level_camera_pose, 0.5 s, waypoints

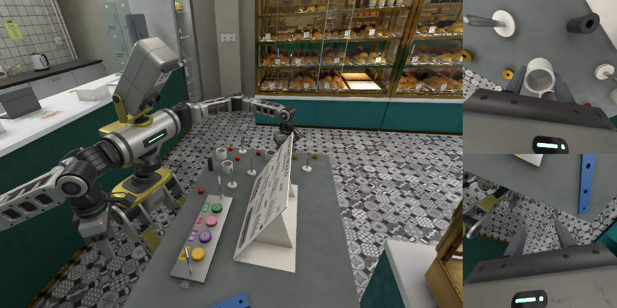R -339 487 388, 0 100 0, 36 0 -93, 57. L 230 606 969, 1 100 0, -98 1 -22, 53. Base. Camera 1529, -3 52 85, 100 6 0
R415622347500600500536500407057 L557651492501600500402501478053 B500500500

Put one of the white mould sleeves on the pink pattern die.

L536637489500600500401500488040
